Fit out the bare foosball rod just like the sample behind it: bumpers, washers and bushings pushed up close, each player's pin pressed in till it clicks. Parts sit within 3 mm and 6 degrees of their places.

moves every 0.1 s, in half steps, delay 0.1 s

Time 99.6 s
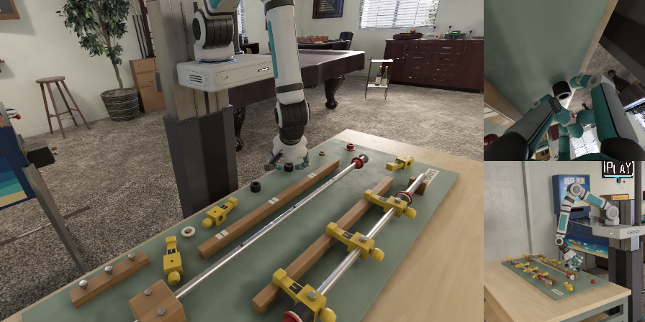C528 R532602437508583555511444582039t500528599i527491647m516522608r484522608l473491646e510454435

R498502498532500495500
R498502498530500495500
R498502498528500497500
R498500498520500497500
R498500500514500499500
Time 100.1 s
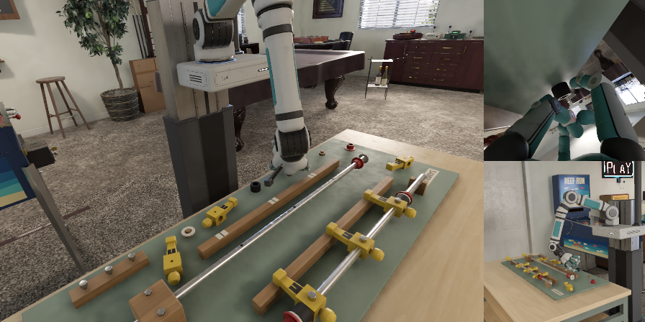C528 R532603436510565575509424564039t500528600i527491647m516522608r484522608l473491646e509467426

hold
hold
hold
Ri494502501l506502501
hold
Ri494502501l506502501
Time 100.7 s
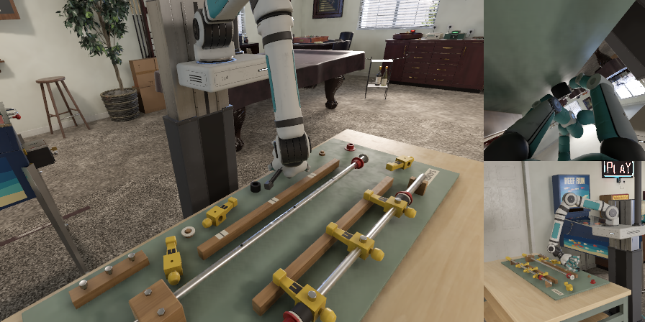C528 R532603436510561578509421561039t500528599i525492647m516522608r484522608l475492647e509471424

Ri494502500l506502500
Ri494502500l506502500
Ri494502500l506502500
Ri494502500l506501500
Ri494501500l507500500
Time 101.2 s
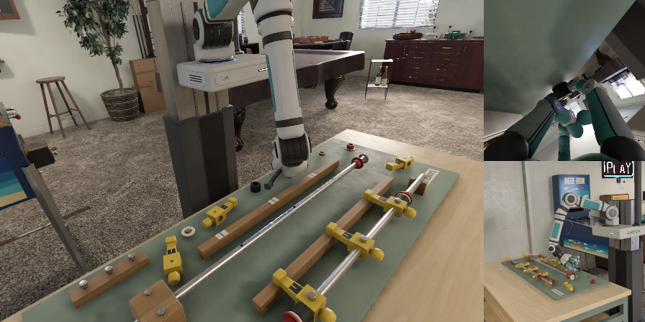C528 R532603436510562578509421561039t500528600i520494650m516522608r484522608l479494649e509471424

Ri491501498l508500499
Rl509499498
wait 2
R500496502
R500490502
R500480504
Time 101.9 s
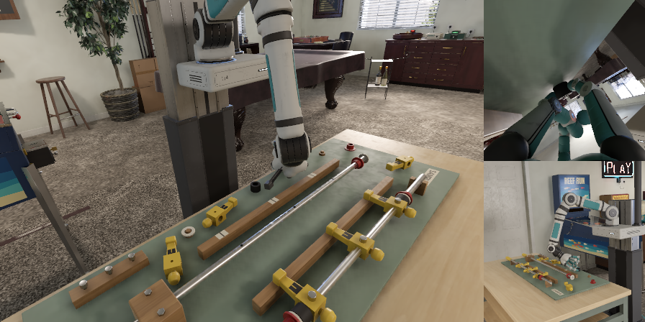C528 R532602436510562578509421561039t500528600i520495651m516522608r484522608l480494651e509470425

R502474502498500500500
R510470502494502504500
R518470503490504506500
R528472505484506509500
R534474506477508511500
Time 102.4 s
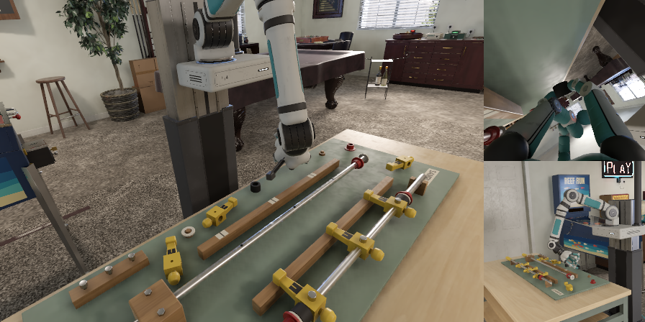C528 R534596437510565575511424564039t500528599i520495651m516522608r484522608l480493651e509463428

R544478508473510513500
R548482508471512515500
R552486508469512517500
R552486506467512517500
R550486508467512517500
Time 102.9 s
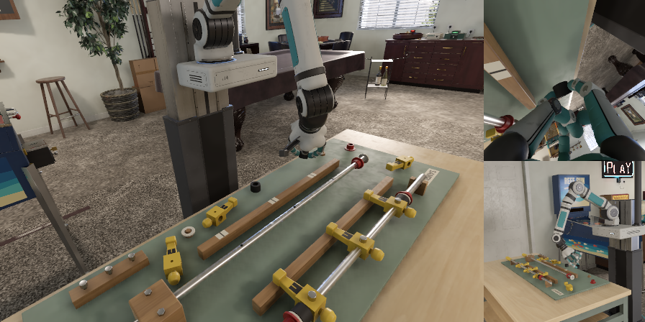C528 R546592438507582556527444579039t500528600i520495651m516522608r484522608l480493651e515450441

R550486508469512517500
R552488508469512517500
R552488508469512517500
R550488508469512515500
R550488506467512515500
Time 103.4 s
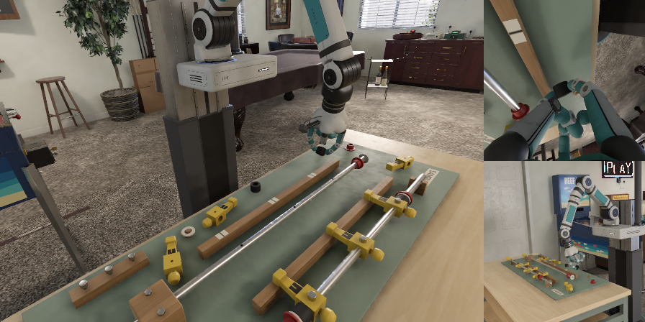C528 R560589439497595530542474587039t500528599i520495651m516522608r484522608l480493651e523442456

R550490508467512517500
R552492508469514517500
R552494508469514515500
R552494506469512517500
R552494506467512517500
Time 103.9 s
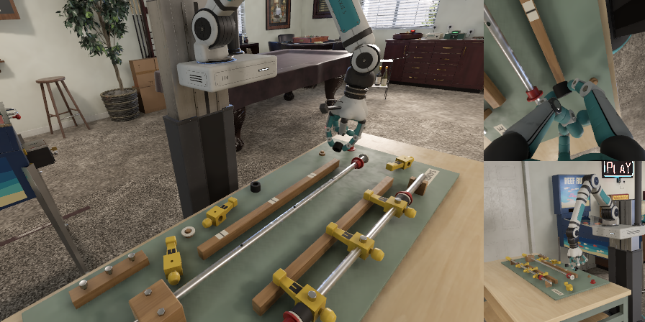C528 R574587440484599502554507584039t500528600i520495651m516522608r484522608l480493651e532442468

R550496508467512517500
R550498508467512515500
R550502506469514517500
R550514506469514517500
R548526506469512515500
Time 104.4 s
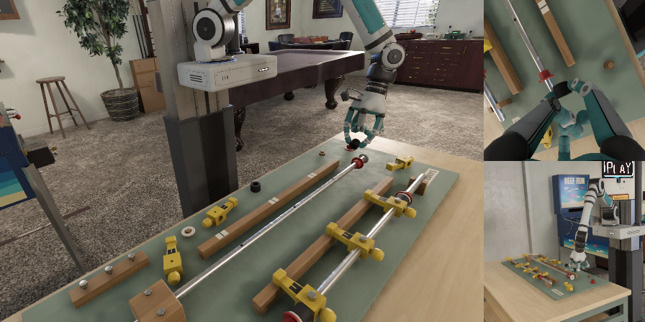C528 R588587441468592477559538571039t500528599i520495651m516522608r484522608l480493651e544452477

R540534506473508513500
R530538503477506511500
R518536499484506507500
R510532496490504504500
R502520496494502502500
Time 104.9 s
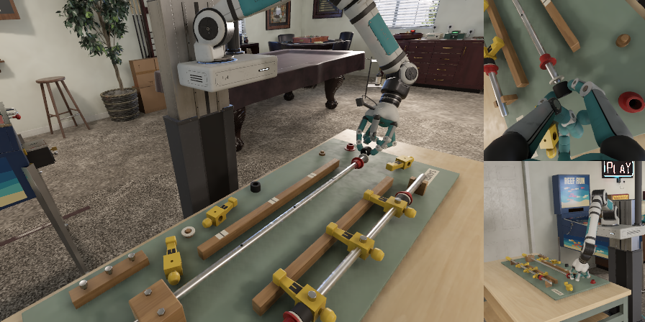C528 R598596442455580461559560555039t500528599i520495651m516522608r484522608l480493651e556471482

R496510498
R496502500
hold
hold
hold
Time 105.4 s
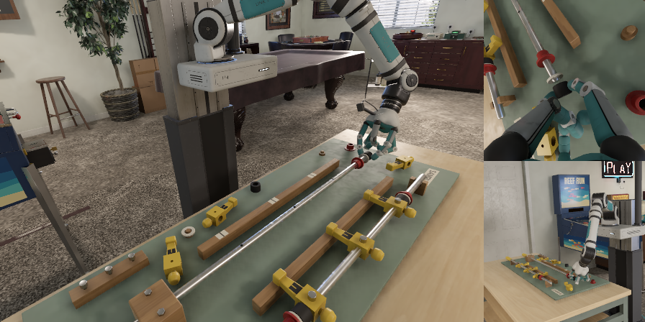C528 R598599441454579459559562553039t500528600i520495651m516522608r484522608l480493651e558475482

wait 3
R496498498
R494496498500496500500
R494494498502492500500
R492492496502492498500
R490494494500494498500
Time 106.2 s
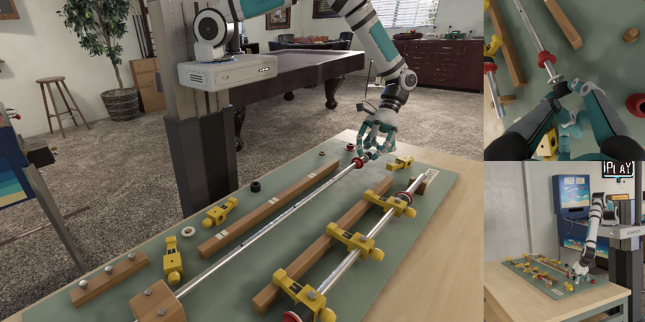C528 R598598441455579458557561555039t500528599i520495651m516522608r484522608l480493651e557474482

R490496494500496498500
R490498494
R488498491
R488498491
R490496494
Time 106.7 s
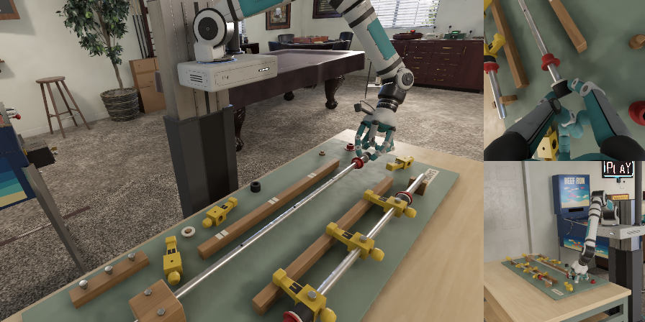C528 R596598439458580457556560557039t500528599i520495651m516522608r484522608l480493651e556471481

R492496496
R492498496
hold
hold
hold
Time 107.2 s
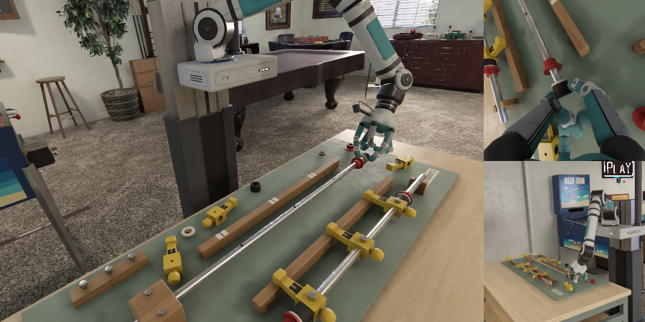C528 R594598437458580457556560557039t500528600i520495651m516522608r484522608l480493651e556471480

hold
R490498494
R483498487
R475498481
R473498479
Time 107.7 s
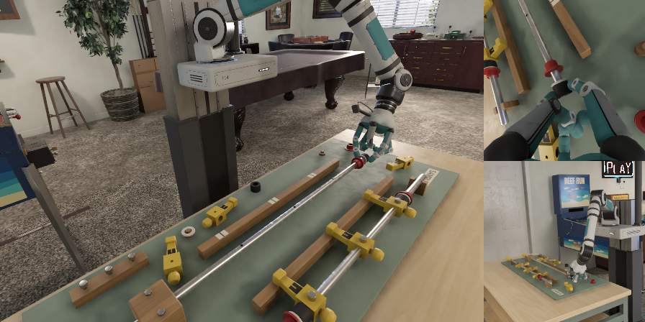C528 R593598436458580457556560557039t500528599i520495651m516522608r484522608l480492651e555470480

R475498479
R479496485
R486496491
hold
hold
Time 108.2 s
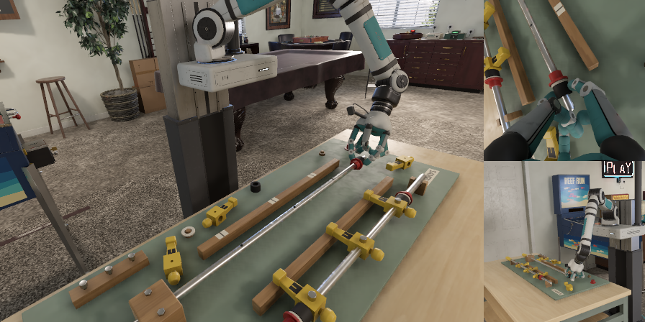C528 R588598432458580457556560557039t500528600i521495651m516522608r484522608l480493651e553467477

hold
Ri506497500l494498500
hold
Rl494499500
R498498500i505498499l495499499
Ri504498499l495499499
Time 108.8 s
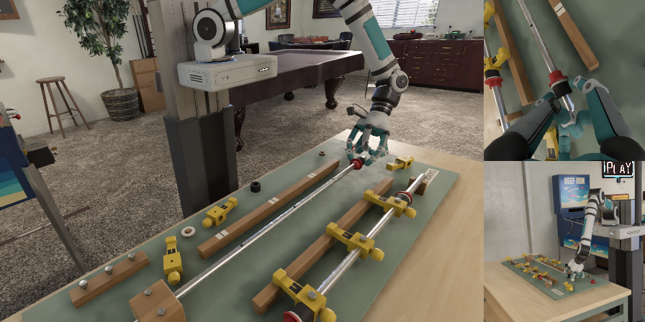C528 R587598432458580457556560557039t500528599i525493651m516522608r484522608l475491651e553468477

Ri504498499
Ri502499499l498499499
Ri500500498l500500498
Ri499500498
Ri498500498l501501498
